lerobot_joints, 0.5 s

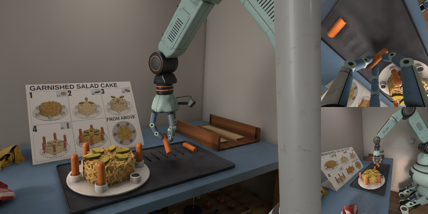R joints -9 25 106 -7 42 -97, 456 61 101, 0 -6 -100, -37 93 -6, 24, tips 0 -14 148, 25 14 146, -14 11 146. Torso joints 270. Base. Camera -219 473 352, 85 -49 -19, -49 -87 1
{"j1.pos": -9.3, "j2.pos": 24.9, "j3.pos": 106.3, "j4.pos": -7.4, "j5.pos": 41.8, "j6.pos": -97.0, "grip.pos": 17, "thumb_x.pos": 0.0, "thumb_y.pos": -14.3, "thumb_z.pos": 148.4, "index_x.pos": 24.8, "index_y.pos": 13.8, "index_z.pos": 146.3, "middle_x.pos": -14.3, "middle_y.pos": 10.7, "middle_z.pos": 145.8, "t1.pos": 270.0, "forward.pos": 0.0, "left.pos": 0.0, "turn_left.pos": 0.0}

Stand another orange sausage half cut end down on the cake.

{"j1.pos": -22.3, "j2.pos": 15.3, "j3.pos": 126.6, "j4.pos": -52.1, "j5.pos": 22.4, "j6.pos": -37.8, "grip.pos": 7, "thumb_x.pos": 0.0, "thumb_y.pos": -9.1, "thumb_z.pos": 146.2, "index_x.pos": 24.3, "index_y.pos": 13.6, "index_z.pos": 146.3, "middle_x.pos": -9.8, "middle_y.pos": 4.4, "middle_z.pos": 142.8, "t1.pos": 270.0, "forward.pos": -0.1, "left.pos": 0.0, "turn_left.pos": 0.0}
